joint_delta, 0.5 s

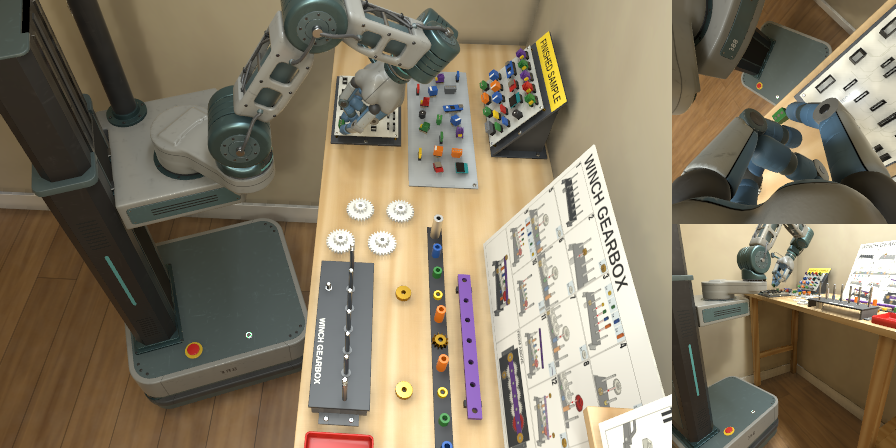R joints 52 -42 25 101 -68 83 77, 390 -68 881, -53 20 -82, 77 -30 -57, 0, tips 0 14 139, 17 0 160, 0 -20 98, -17 0 160. Torso joints 477. Base. Camera 114 -912 1725, 17 57 -81, 96 -29 -1

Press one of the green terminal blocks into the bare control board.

R195979571475373619492500t500504497i497500499m500497499r503500499 B500500500
